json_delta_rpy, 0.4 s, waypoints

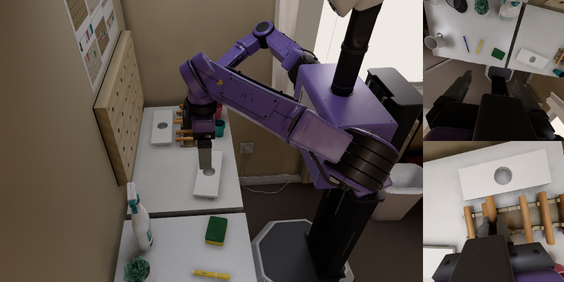R 525 -404 820, 42 -1 -91, -1 -100 1, 18. L 457 184 1188, 0 0 -100, 0 -100 0, 94. Base. Camera 467 749 1723, -4 -74 -67, -100 7 -2

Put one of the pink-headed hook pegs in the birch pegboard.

{"right": {"position": {"x": 76.7, "y": 142.6, "z": 43.9}, "rotation": {"roll": 0.0, "pitch": -0.1, "yaw": 0.5}, "grip": 0.00}, "left": {"position": {"x": 0.8, "y": 0.5, "z": -0.5}, "rotation": {"roll": -0.1, "pitch": 0.0, "yaw": 0.0}}}
